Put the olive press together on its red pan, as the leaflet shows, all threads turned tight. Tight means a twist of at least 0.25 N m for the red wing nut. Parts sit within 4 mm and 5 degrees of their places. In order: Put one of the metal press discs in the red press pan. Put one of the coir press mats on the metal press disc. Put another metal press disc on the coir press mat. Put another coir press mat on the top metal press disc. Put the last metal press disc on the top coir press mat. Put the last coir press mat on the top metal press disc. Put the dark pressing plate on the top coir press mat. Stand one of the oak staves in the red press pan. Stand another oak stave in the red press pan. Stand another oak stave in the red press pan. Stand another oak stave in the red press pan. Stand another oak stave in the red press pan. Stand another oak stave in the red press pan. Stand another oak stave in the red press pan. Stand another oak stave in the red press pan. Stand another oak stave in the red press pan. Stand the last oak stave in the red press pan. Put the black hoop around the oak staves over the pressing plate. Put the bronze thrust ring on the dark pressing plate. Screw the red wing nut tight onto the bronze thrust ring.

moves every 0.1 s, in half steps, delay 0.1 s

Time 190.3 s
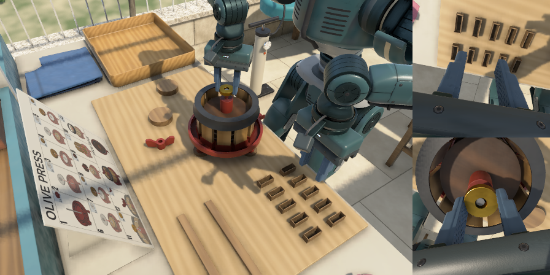C545 R512621414500600500405500531036e487553484 L552618345500600500451500587036e626560330

R500510500
R500510500
R500510500
R500510500
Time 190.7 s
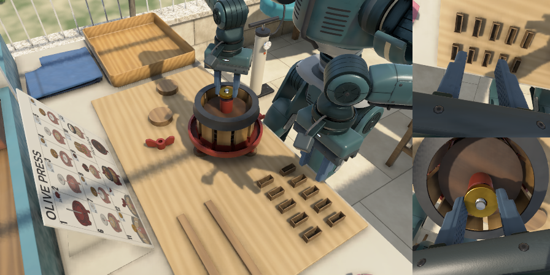C545 R512623414500600500405500531036e487554484 L552618345500600500451500587036e626560330

R500512500
R500510500
R500508500
R500506500
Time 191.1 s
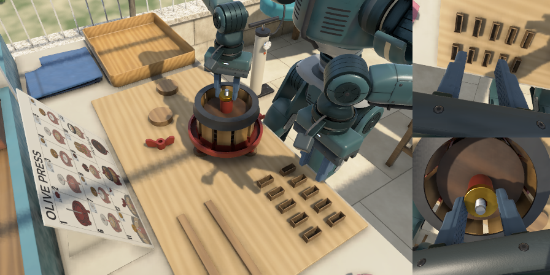C545 R512626414500600500405500531036e487555483 L552618345500600500451500587036e626560330

hold
hold
hold
R500500500500500500516
hold
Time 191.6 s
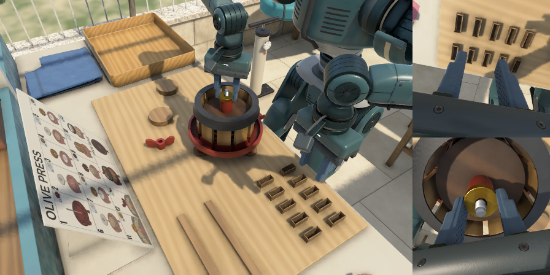C545 R512626414500600500405500531036e487555483 L552618345500600500451500587036e626560330

hold
hold
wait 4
R500490500
R500478500
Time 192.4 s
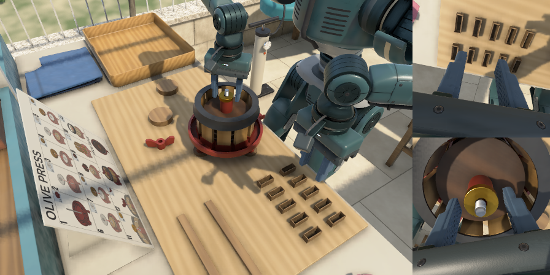C545 R512626414500600500405500531052e487555483 L552618345500600500451500587036e626560330

R499462499500498500500
R493452499501496499497
R473450498501488499500
R451460495500476500500
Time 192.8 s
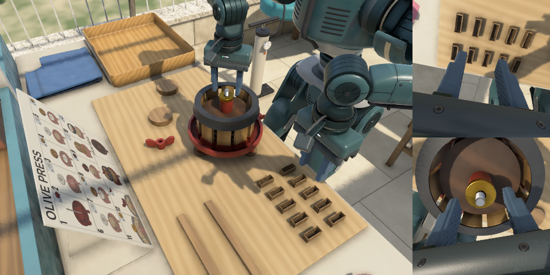C545 R511618414500600500404500529049e488552485 L552618345500600500451500587036e626560330

R425478492500460500500
R405494489500448500500
R400512489500434500500e494520503
R405524489499420501500
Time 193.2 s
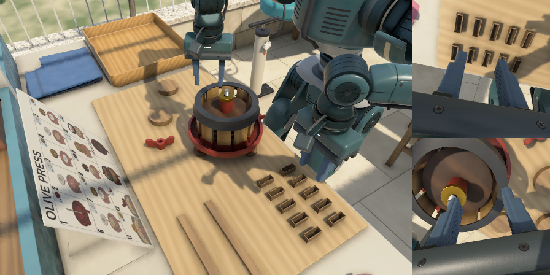C545 R495614413501600500400501500049e486554487 L552618345500600500451500587036e626560330

R414534489499408501500
R418542491499400501500
R424548491500400500500
R429552491500406500500
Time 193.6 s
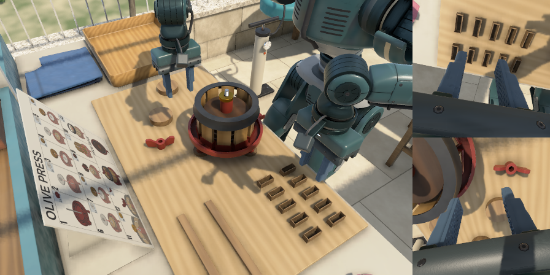C545 R477622411501600500421501439049e485562484 L552618345500600500451500587036e626560330

R443560494499426501500
R459568495499448501500
R472576497500472503500
R483580497499488501500
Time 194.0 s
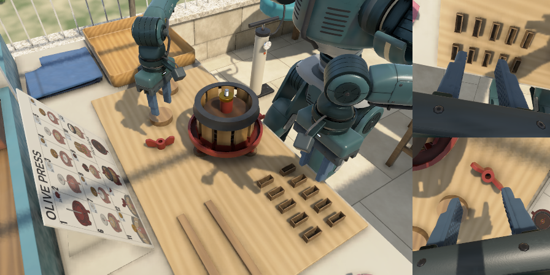C545 R466635410501600500458501409049e486571481 L552618345500600500451500587036e626560330

R490578499
R493570499
R493552499
R496532499
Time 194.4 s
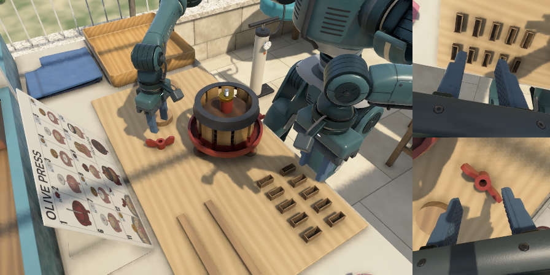C545 R464650410501600500460500408049e487579479 L552618345500600500451500587036e626560330

R499514499
R500504500
hold
hold
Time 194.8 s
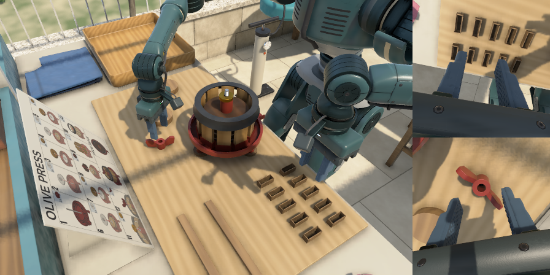C545 R463653410500600500460500408049e487580478 L552618345500600500451500587036e626560330

hold
hold
hold
R499498499
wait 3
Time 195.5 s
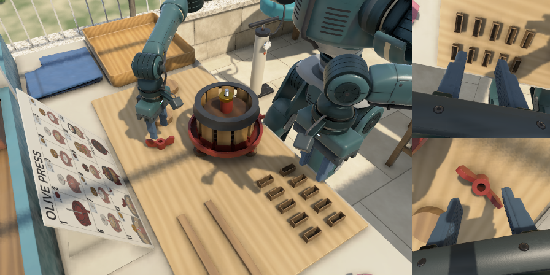C545 R463653410500600500460500408049e487580478 L552618345500600500451500587036e626560330

R499514501
R497528503
R497548503500502500500
R496556501
R496558501
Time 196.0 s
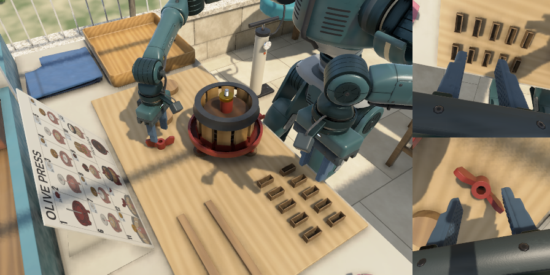C545 R463660410500600500459500409049e488584477 L552618345500600500451500587036e626560330

R499550501
R500534500
R500520500
hold
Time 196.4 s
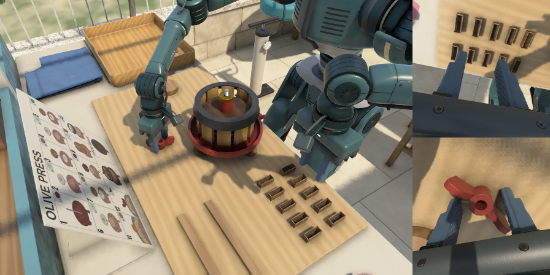C545 R462669410500600500459500409049e490589475 L552618345500600500451500587036e626560330

hold
hold
R500500500500500500460
R500500500500500500460
R500500500500500500460
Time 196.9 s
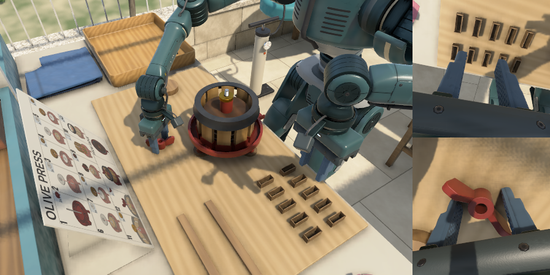C545 R462669410500600500459500409044e490589475 L552618345500600500451500587036e626560330

R500500500500500500460
hold
hold
hold
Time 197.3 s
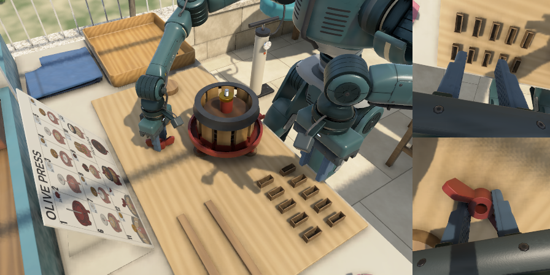C545 R462669410500600500459500409027e490589475 L552618345500600500451500587036e626560330

hold
R500490500
R500478500
R500458500
R500440500 L500500500
R501422501
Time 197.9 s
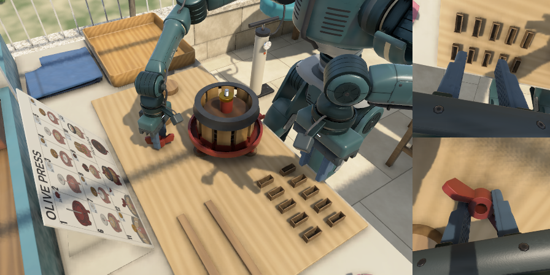C545 R463664410500600500459500409027e488585477 L552618345500600500451500587036e626560330

R506412500e489446517
R516408502e489444517
R525410503e490446518
R541412505
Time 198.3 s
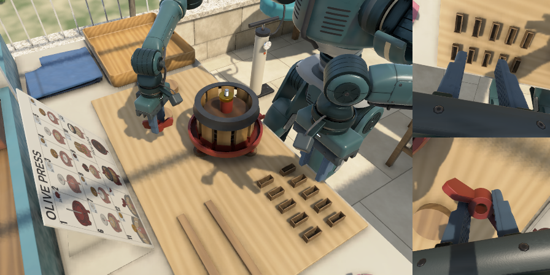C545 R465646410500600500459500409027e486574481 L552619345500600500451500587036e626560330

R552410505
R562412506501500501500
R566414508
R569416508
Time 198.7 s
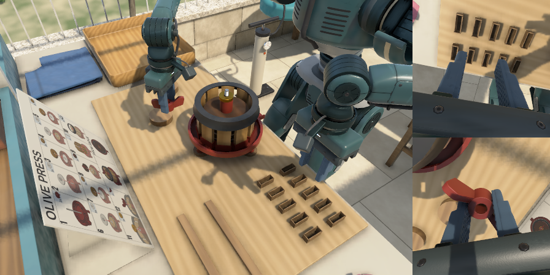C545 R475627411499600500459499409027e485563486 L552618345500600500451500587036e626560330

R571420506
R573432506
R576448506
R582468506
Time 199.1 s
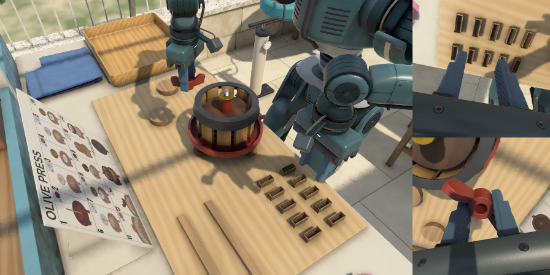C545 R490612412499600500459499409027e486555487 L552618345500600500451500587036e626560330

R585484506
R579494506e507482490
R568498506
R549500505
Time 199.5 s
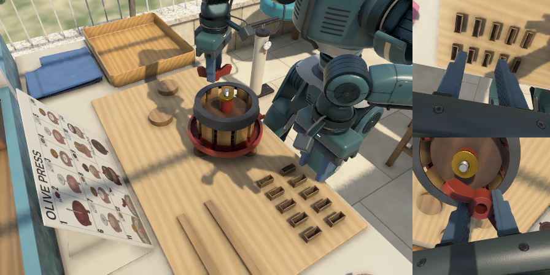C545 R507609413499600500459499409027e487552485 L552618345500600500451500587036e626560330

R531500503501500499500
R513500502
hold
R500498500
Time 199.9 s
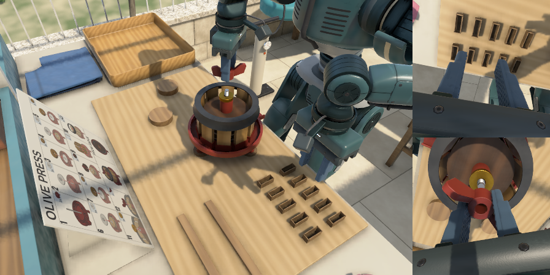C545 R513609414500600500459500409027e488551484 L552618345500600500451500587036e626560330

hold
R500500500
R500508500
R500516500
R500528500
R500534500
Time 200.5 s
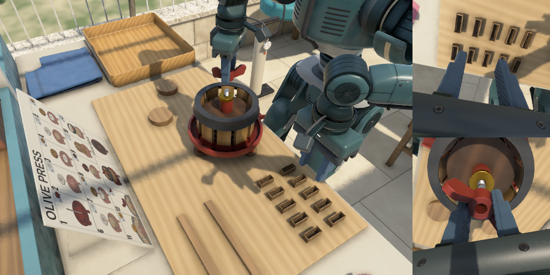C545 R512611414500600500459500409027e487553484 L552618345500600500451500587036e626560330

R499532501
R499522501
R500510500
hold
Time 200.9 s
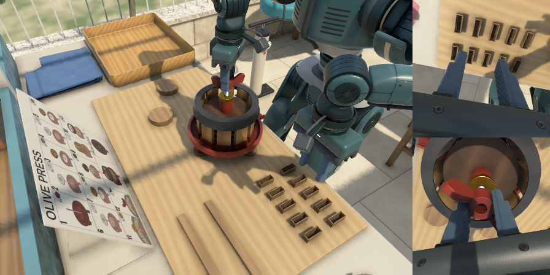C545 R512617414500600500459500409027e487556484 L552618345500600500451500587036e626560330

hold
hold
R499502501
R499508501
R499512501
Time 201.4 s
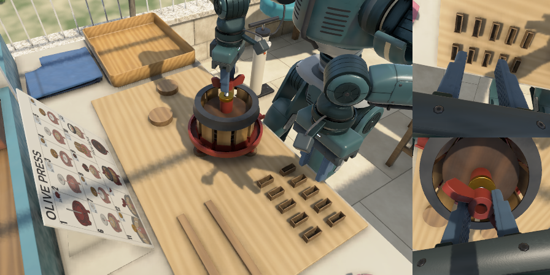C545 R512618414500600500459500409027e487556484 L552618345500600500451500587036e626560330

R500512500
R500510500
R500510500
hold
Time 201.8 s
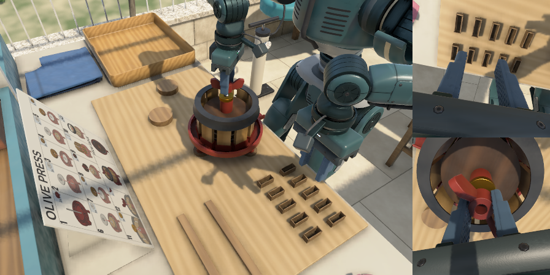C545 R512619414500600500459500409025e487557484 L552618346500600500451500587036e626560330

hold
hold
hold
R500510500500508500500
R500510500500524500500
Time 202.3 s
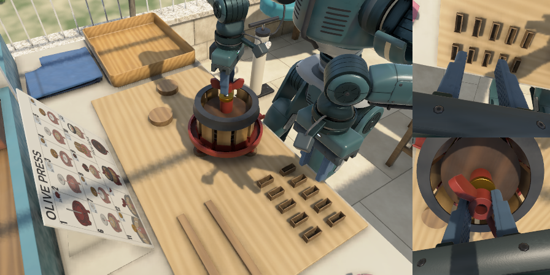C545 R512619414500600500457500409025e487557484 L552618346500600500451500587036e626560330

R500508500500544500500
R500508500500566500500
R500506500500582500500
R500506500499594501500
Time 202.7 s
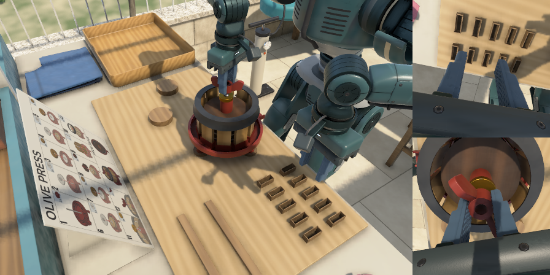C545 R512619414500600501424500435025e487556484 L552618345500600500451500587036e626560330

R500508500499600501500
R499508499499602501500
R499506499499600501500
R499506499499600501500
